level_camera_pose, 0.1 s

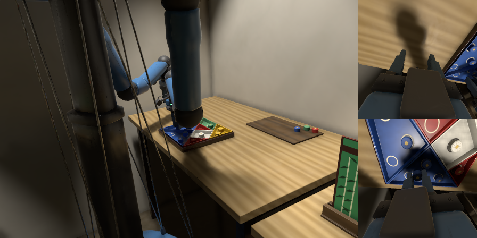R -42 418 1130, 1 100 0, 66 0 -75, 25. L -95 376 1414, 0 100 0, 52 0 -85, 60. Base. Camera 485, -3 33 94, 100 9 0
R490605533501600500566500425025 L476594603500600500552500415060 B500500500

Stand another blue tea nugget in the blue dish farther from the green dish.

R482605535500600501566500425023
